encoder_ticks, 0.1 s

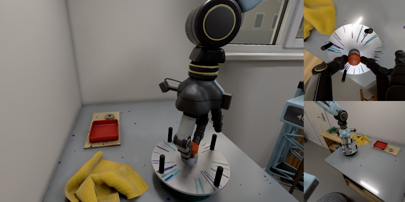R joints -2 22 -21 121 13 38 130, 576 -147 106, 1 1 -100, -93 -38 -1, 31, tips 0 -29 175, 30 117 163, 0 25 177, -30 117 163. Torso joints 491. Camera 836 87 361, -47 -79 -38, -87 50 3
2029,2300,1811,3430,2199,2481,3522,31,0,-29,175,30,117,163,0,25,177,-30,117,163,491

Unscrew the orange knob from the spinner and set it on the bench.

2076,2294,1869,3428,2155,2480,3297,17,0,-15,171,30,109,169,0,3,169,-30,109,169,491
